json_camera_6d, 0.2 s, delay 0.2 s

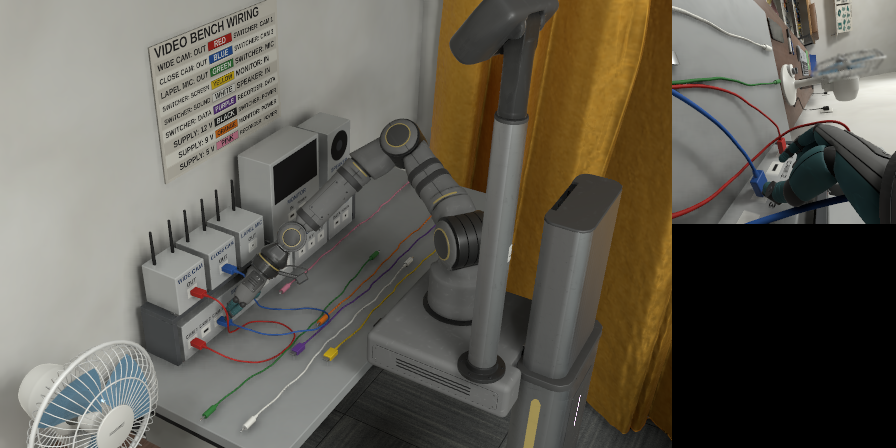R -226 196 1794, -48 62 62, -46 42 -78, 19, tips 12 18 105, 13 61 105, 5 38 60. Base. Camera 1174, 0 -85 -52
{"arm": {"position": [-0.226, 0.196, 1.794], "rotation": [0.745, 0.663, -0.081, -0.462, 0.424, -0.779], "gripper": 0.019, "thumb": [0.012, 0.018, 0.105], "index": [0.013, 0.061, 0.105], "middle": [0.005, 0.038, 0.060]}, "base": [0.000, 0.000, 0.000]}

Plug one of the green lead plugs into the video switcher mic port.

{"arm": {"position": [-0.175, 0.164, 1.743], "rotation": [0.716, 0.652, -0.249, -0.578, 0.354, -0.735], "gripper": 0.017, "thumb": [0.013, 0.019, 0.105], "index": [0.012, 0.061, 0.105], "middle": [0.005, 0.037, 0.062]}, "base": [0.000, 0.000, 0.000]}
